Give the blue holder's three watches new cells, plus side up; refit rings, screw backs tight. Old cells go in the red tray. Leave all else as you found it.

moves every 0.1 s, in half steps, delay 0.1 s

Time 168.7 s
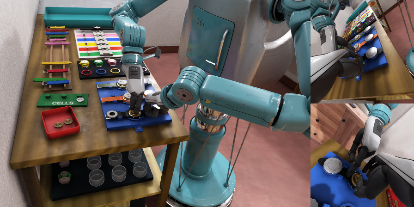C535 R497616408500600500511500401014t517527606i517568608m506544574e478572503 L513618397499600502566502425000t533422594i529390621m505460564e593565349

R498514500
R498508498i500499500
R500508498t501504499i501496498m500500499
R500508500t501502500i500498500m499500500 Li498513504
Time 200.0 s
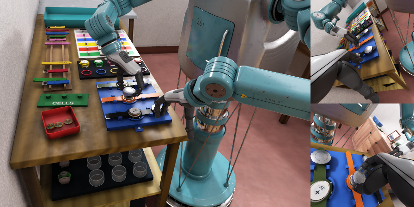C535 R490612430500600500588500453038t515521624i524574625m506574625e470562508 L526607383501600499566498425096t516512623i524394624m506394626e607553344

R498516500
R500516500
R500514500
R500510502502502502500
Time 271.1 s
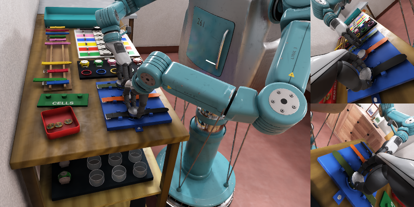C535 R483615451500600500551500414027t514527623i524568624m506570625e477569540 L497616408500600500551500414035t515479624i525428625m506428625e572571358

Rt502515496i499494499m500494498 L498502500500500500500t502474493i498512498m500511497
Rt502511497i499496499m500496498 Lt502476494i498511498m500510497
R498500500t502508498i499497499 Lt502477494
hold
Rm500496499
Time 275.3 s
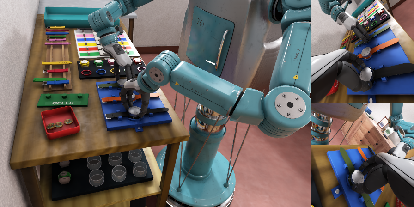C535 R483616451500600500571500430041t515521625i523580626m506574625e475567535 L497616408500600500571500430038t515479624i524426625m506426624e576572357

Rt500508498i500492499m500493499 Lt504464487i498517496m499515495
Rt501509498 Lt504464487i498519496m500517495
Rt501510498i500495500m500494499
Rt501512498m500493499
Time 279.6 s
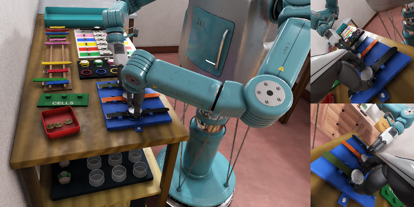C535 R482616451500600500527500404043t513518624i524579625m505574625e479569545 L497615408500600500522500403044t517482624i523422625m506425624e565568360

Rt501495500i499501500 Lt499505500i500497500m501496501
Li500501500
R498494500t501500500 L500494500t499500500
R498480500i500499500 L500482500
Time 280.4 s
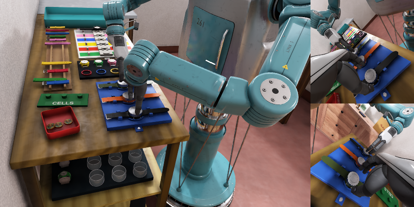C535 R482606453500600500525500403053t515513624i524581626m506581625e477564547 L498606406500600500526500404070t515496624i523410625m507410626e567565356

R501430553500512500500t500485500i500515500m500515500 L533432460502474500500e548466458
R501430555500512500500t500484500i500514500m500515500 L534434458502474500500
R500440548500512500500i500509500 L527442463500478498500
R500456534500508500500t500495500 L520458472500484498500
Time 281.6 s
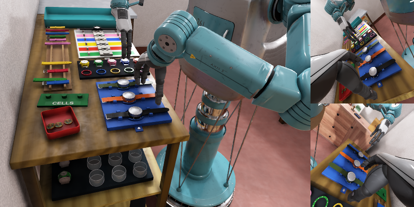C535 R483591463501600500521500402081t515499625i524595626m506594626e478554557 L506589395500600500548500412090t515506624i523400625m507401625e579556347

R516544427500464502500t500511500i500490500m500488500
R518546426500462500500t500504500i500491500m500495500
R518546424500462500500t500503500i500497500m500495500
R518546424500462500500t500503500i500497500
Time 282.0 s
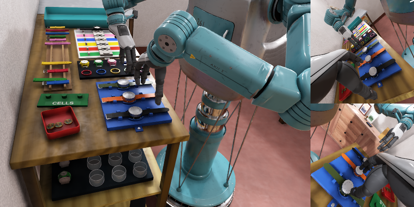C535 R486601446500600500549500413057t515510625i524582626m506582626e474566535 L506589395500600500548500412090t515506624i523400625m507401625e579556347

R518544426500464500500
R515540433500466500500t500501500i500499500m500498500
R511532449498474502500t500509499i500495499m500495499
R509522465498482502500t500501500i500499500m500499500
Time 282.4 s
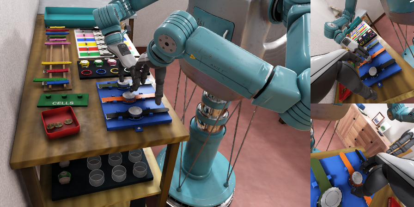C535 R489609433501600501567500426053t515512625i524581626m506580626e474569520 L506589395500600500548500412090t515506624i523400625m507401625e579556347

R504518484m500501500
R501516494t500497500i500502500
R500518500t500499500
R500518500m500501500
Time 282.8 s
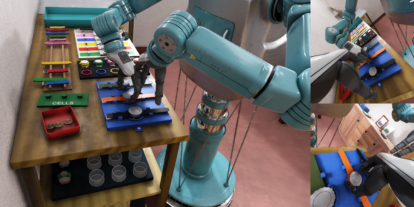C535 R490613429500600500571500430051t515514624i524580626m506579625e475571514 L506589395500600500548500412090t515506624i523400625m507401625e579556347

R500516500
R500510500
hold
R500502500
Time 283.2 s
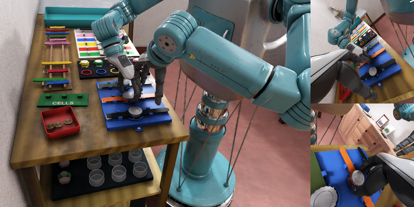C535 R490616429500600500571500430052t515514624i524580625m506580625e475572515 L506589395500600500548500412090t515506624i523400625m507401625e579556347

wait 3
Rt500505500i500495500m500495500
Rt501510499m500495499
Rt500502500i500498500m500498500
Rt500504500i500497500m500497500
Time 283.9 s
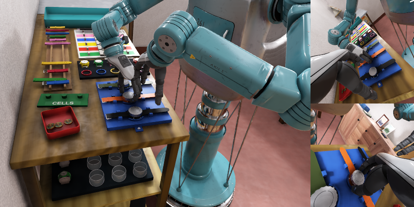C535 R490616429500600500571500430044t515518624i524577625m506576625e476572515 L506589395500600500548500412090t515506624i523400625m507401625e579556347

Rt501518496i499490498m500491498
Rt503532490i498483496m499484495
Rt503536487i498480495m499483494
Rt503536487i498479495m499482494
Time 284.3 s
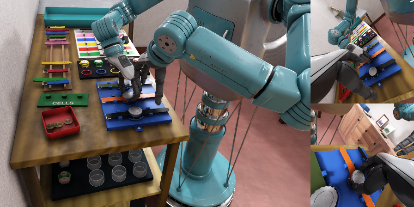C535 R490616429500600500571500430036t516522624i524575625m506573625e476572515 L506589395500600500548500412090t515506624i523400625m507401625e579556347

R500500500500508500500
R500504500500520500500t503535487m500484494
R500510500500530500500t503531489i498482496m501486496
R498510500500536498500t504528491i498485496m501488496
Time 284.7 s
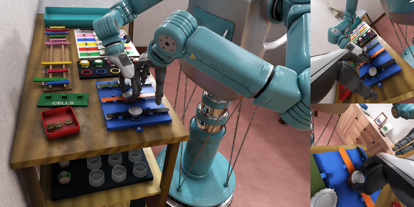C535 R490615429500600500566500425033t514524624i524572625m505570624e476572516 L506588395500600500548500412090t515506624i523400625m507401625e579556347

R498510500500530498500t506525493i498487497m500489497
Rt507521495i498489498m499490497
Rt509519495i498491498m499492497
Rt509516496i498492498
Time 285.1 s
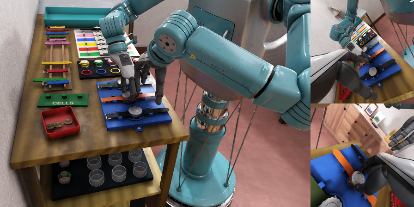C535 R490615430500600500552500415033t510524623i525571625m507571625e476573519 L506589396500600500548500412090t515506624i523400625m507401625e579556347

Rt510515497i498493498m499493498
Rt510518496i498491498m499492498
R500510500500508500500t509522494i497489497m499491497
R500510502500514500500t508524493i497487497m500490497
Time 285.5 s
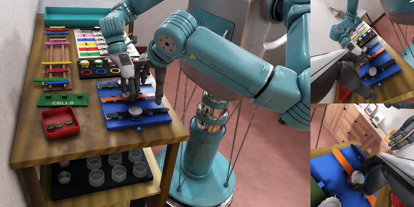C535 R490615429500600500551500414033t513523623i525572625m506570624e476573519 L506589395500600500548500412090t515506624i523400625m507401625e579556347

R500510502500516498500t509525493
R500510502500516498500t509520495i498490498m500493498
Rt509514498i498492499m500495499
Rt509508499i498495499m500498499
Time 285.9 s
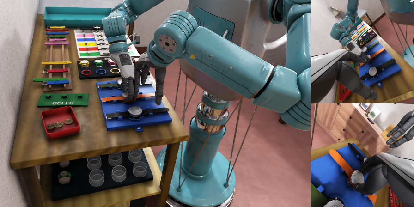C535 R490615429500600500543500410032t512524623i524572625m506570624e477574521 L506589395500600500548500412090t515506624i523400625m507401625e579556347

Rt507503500i499497500m499500500
hold
hold
R500500500500500500500
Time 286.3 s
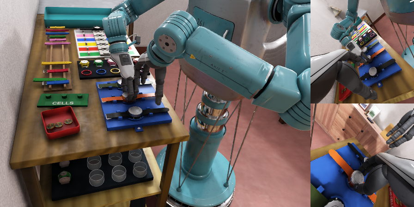C535 R490615429500600500543500410035t513522624i524573626m506571625e477574521 L506589395500600500548500412090t515506624i523400625m507401625e579556347

hold
Ri499496499
hold
R500500500500500500500
hold
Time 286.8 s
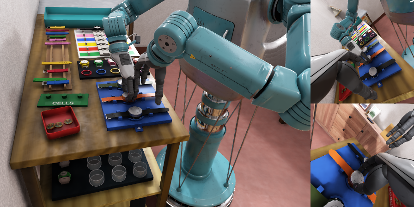C535 R490615429499600500543500410035t515522624i524573625m505571625e477574521 L506589395500600500548500412090t515506624i523400625m507401625e579556347

hold
hold
Rt503504500i499497500m501500500
R500506500t501502500i500499500m501500500
R502510500500504498500t500499500i500501500m500501500
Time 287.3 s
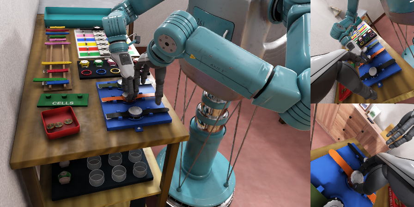C535 R490615429499600500543500410035t515522624i524573626m506571625e477574521 L506589395500600500548500412090t515506624i523400625m507401625e579556347

R502510502t500499500m499501500
Rt501498500i500502500m499502500
Rt501498500i500502500m500502500
Rt501496500i500504500m500505500
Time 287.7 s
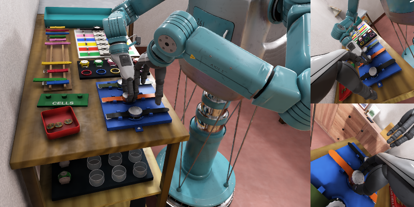C535 R490616430500600501542500409040t515519624i524576626m505573625e477574521 L506589395500600500548500412090t515506624i523400625m507401625e579556347

Rt500494500i500506500m500506500
Ri500504500m501505500
Rm501503500
hold
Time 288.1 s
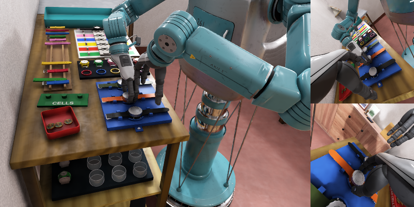C535 R490616430500600500542500409052t515513624i524581626m506580625e477575521 L506589395500600500548500412090t515506624i523400625m507401625e579556347

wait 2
R500498500498494500500
R500498500498486500500
R500498498500478500500
R500500498500472500500
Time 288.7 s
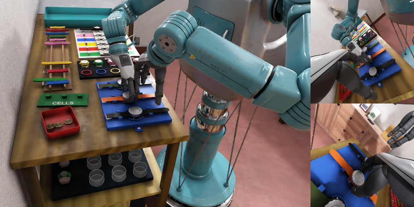C535 R490616430500600500548499412052t515513624i524581626m506580625e477574520 L506589395500600500548500412090t515506624i523400625m507401625e579556347

R500500500500470500500
R500500500500470500500t500502500i500498500m500499500
R500500500500474500500t500508500i500493500m500493500
R500500500500478500500t500511500i500488500m500489500
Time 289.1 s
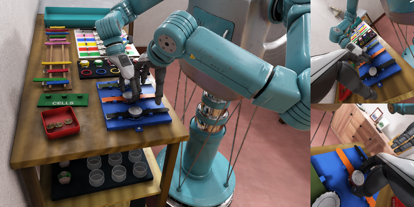C535 R490616429500600500565499424051t515514624i524580626m506579625e476572516 L506589395500600500548500412090t515506624i523400625m507401625e579556347

Rt501508500i499497500m500497500
R500500500502496500500t502519496i499492498m500494498
Rt503532490i498486496m499488495
Rt503535487i498481495m499485494
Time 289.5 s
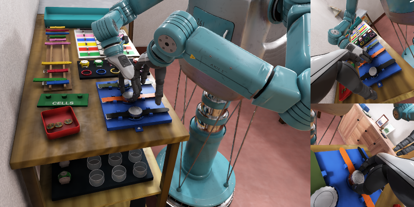C535 R490616430500600500571500430037t516522624i524575625m506573625e475572515 L506589395500600500548500412090t515506624i523400625m507401625e579556347

Rt503536486i498478494m500482494
Rt503535487
Rt503532488m500484495
R500510502500502500500t503528490i497485496m500488496
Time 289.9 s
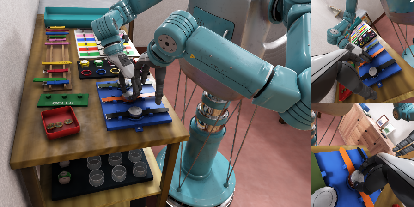C535 R490615429500600500571500429029t516527623i525571625m506570624e475572514 L506589395500600500548500412090t515506624i523400625m507401625e579556347

R500512502500514500500t502524492i497488497m500490497
R498514502500526498500t502520494i498490498m500493498
R498514502500534498500t502516495i499491498m500494498
R498512502498534498500t503514497i499492499m500495499
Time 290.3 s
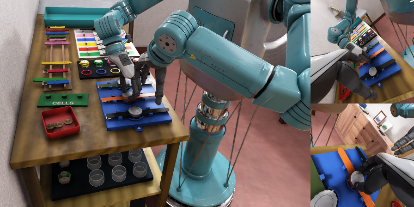C535 R490615429500600500564501423029t514527623i524571625m506570624e476572516 L506589395500600500548500412090t515506624i523400625m507401625e579556347

R498512502498522498500t504512498i498493499
Rt506511498i498494499m499495499
Rt506510498
Rt506512498i499491499m500493499
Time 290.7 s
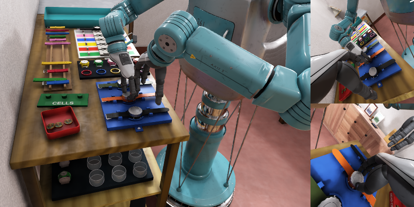C535 R490615429500600500552500415028t511527623i524571625m506570624e476573519 L506589395500600500548500412090t515506624i523400625m507401625e579556347

hold
R500500500500500500500t506513497
hold
hold
hold
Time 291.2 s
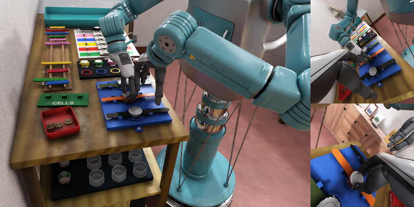C535 R490614429500600500552500415028t513527624i525571626m507569625e476573519 L506589395500600500548500412090t515506624i523400625m507401625e579556347

R500500500500500500500
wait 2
Rt506514497i498492498
hold
R500504502t503507499i499496499m500497499
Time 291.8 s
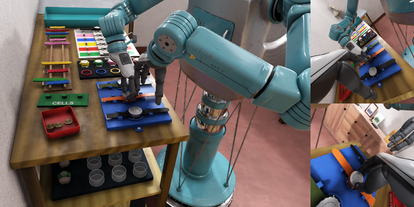C535 R490614429499600500553500415028t513527624i524570626m507569625e476573519 L506589395500600500548500412090t515506624i523400625m507401625e579556347

R499512504500504498500t500500499i501500500m500501500
R499516504t500499500i500501500
Rt500498500i500502500m500502500
Rt501497501i500502500m500502500
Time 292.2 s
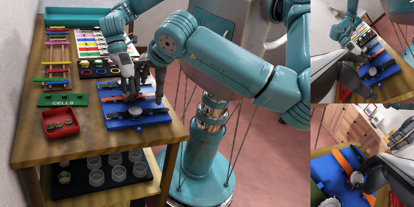C535 R490615429500600499551499414030t512526623i525572626m507570625e476573519 L506588395500600500548500412090t515506624i523400625m507401625e579556347

Rt501496501i500503500m500503500
Rt502487501i499507500m500509500
Rt503483501i499507500
Rt504482501
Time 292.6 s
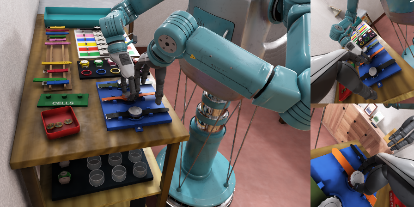C535 R490615429500600500551500414043t513520623i524579626m507578625e476573519 L506589395500600500548500412090t515506624i523400625m507401625e579556347

Rt504484501
R500500500500500500500t501498500
Rt500504500
Rt499506500
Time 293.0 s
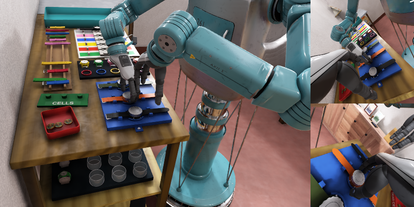C535 R490616430500600500551500414057t516508624i524581626m507580625e477574520 L506589395500600500548500412090t515506624i523400625m507401625e579556347

hold
R500498500500496500500
R500498500500488500500
R500498500500484500500
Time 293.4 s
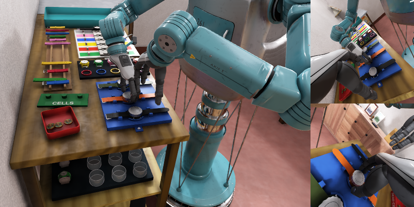C535 R490616430500600500555500416053t515513624i524581626m507580625e476573519 L506589395500600500548500412090t515506624i523400625m507401625e579556347

R500500500500484500500
R500500500500484500500
R500500498500484500500
R500500498500484500500t500505500i500494500m500495500
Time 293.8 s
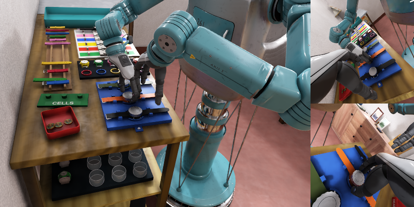C535 R490616430500600500563500422053t515513624i524581626m507580625e476573517 L506589395500600500548500412090t515506624i523400625m507401625e579556347

R500500500500482500500t500511500i500489500m500489500
R500500500500486500500t500504500i500496500m500496500
R500500500t500508499i499497499m500498499
R500502502500498500500t502521495i499491497m499493497
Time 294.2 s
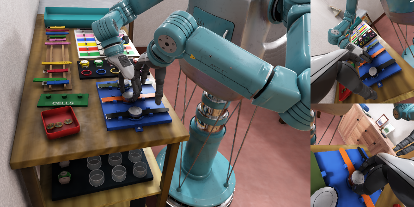C535 R490616429500600500571500429041t515519624i524575626m507573625e476572515 L506589395500600500548500412090t515506624i523400625m507401625e579556347

Rt503534489i498483496m499486495
R500500500t503533488i498482495m499485495
Rt503535488i498478495m500482495
hold
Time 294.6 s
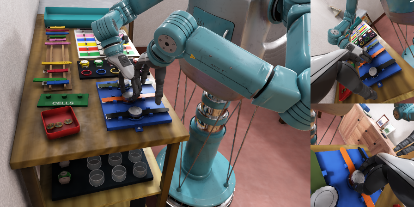C535 R490615430500600500571500430033t516524623i524574625m506572624e476572515 L506588395500600500548500412090t515506624i523400625m507401625e579556347

Rm500483494
R500512502500508500500
R498514502500522498500t502525492i497485496m500488496
R498514502500532498500t502520494i498488497m500491497
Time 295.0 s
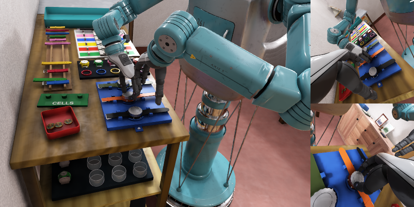C535 R490615429499600500568500427028t515526623i525570625m506569624e475572515 L506589395500600500548500412090t515506624i523400625m507401625e579556347

R498514502500536498500t502515496i498491498m500492498
R498514502500528500500t504512498i498492499m500494499
Rt506509499i498494499m499495499
Rt507508499i499495499m499496499
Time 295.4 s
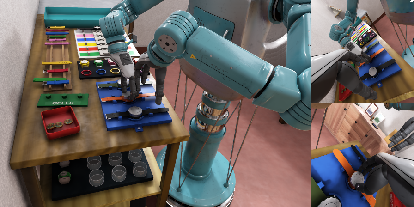C535 R490614429499600499552500415029t510526623i524570625m507570625e476573519 L506589395500600500548500412090t515506624i523400625m507401625e579556347

Rt508507499i499496499
Rt507506499
R498514502500504498500t507508499i499495499
R499514504500508498500t507510499i498493499m500495499
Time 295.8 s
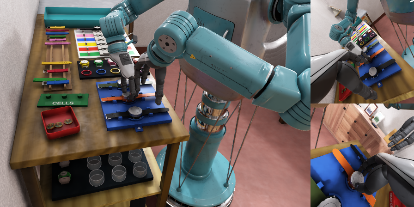C535 R490615429499600499552500414029t512526623i525570625m506569625e476573519 L506589395500600500548500412090t515506624i523400625m507401625e579556347

R499514504500514498500t507511498
R499514504502516498500t507512498i498492499m500494499
R500514502502514498500t508510498
R500514502500510498500t508509499i499493499m500495499
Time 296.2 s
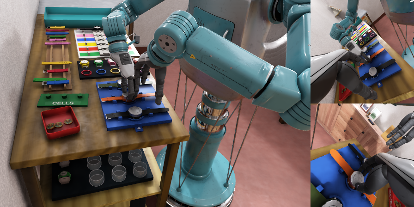C535 R490614429499600500544500410028t511526623i524570626m506568625e477574520 L506589395500600500548500412090t515506624i523400625m507401625e579556347

R499514504t509507499i499494499m500497499
Rt508505500i499495499
Rt507503500i499496499m500499499
Rt506501500i499497499
R500510502m499500500
R500504500t507502500m500499500
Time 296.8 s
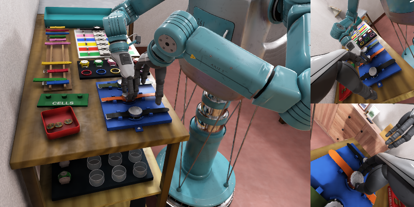C535 R490615429499600499542500409029t511526623i525570626m506569625e477574521 L506589395500600500548500412090t515506624i523400625m507401625e579556347

R498502500t503501500i499498500
Rt499500500i500500501m501500500
R500502502t499499500i500501500m500501500
Rt499498500i500502500m500502500
Rt500497500i500502499m500503500
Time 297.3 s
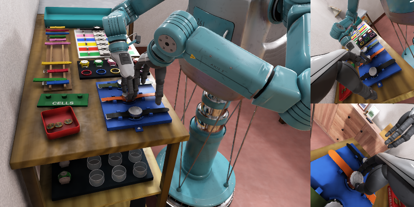C535 R490614429500600500542500409030t511526623i524572626m506570625e477574521 L506589395500600500548500412090t515506624i523400625m507401625e579556347

Rt500495501i500503500m500504500
Rt502488501i500509500m500509500
Rt503486501i500507500
Rt504487500m500506500
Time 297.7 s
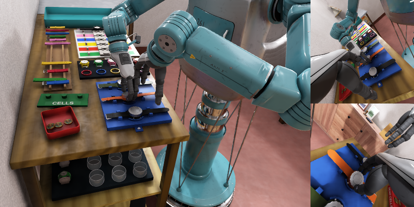C535 R490614429500600500542500409044t512518624i524578626m506577625e477574521 L506589395500600500548500412090t515506624i523400625m507401625e579556347

Rt503496500
Rt501501500
Ri499500500
R502504500500494500500
R504508503500484500500t500501500
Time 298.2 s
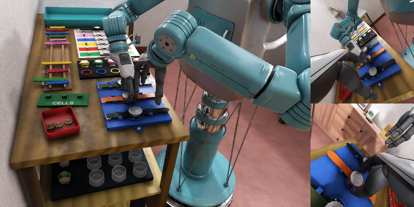C535 R490615429500600500542500409053t515512624i524580626m506580625e477574521 L506589395500600500548500412090t515506624i523400625m507401625e579556347

R502508502500476500500
R502504502500474500500t500501500
R500502500500480500500
R500504500t501511499i500495499m500496499
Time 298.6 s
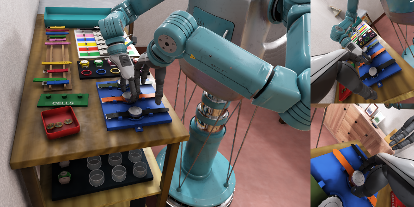C535 R490616429500600500556500417053t515513624i524580626m506580625e476574518 L506589395500600500548500412090t515506624i523400625m507401625e579556347

Rt500503500i500497500m500498500
Rt500507500i500496500m500497500
Rt501516497i499491499m500491499
Rt502526494i499486498m499487497
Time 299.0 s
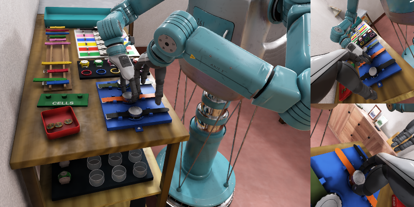C535 R490616429500600500558500418044t515518624i524577625m506578625e477574518 L506589395500600500548500412090t515506624i523400625m507401625e579556347

Rt503535488i498482496m499483495
hold
Rt504536487i498479495m500483495
hold
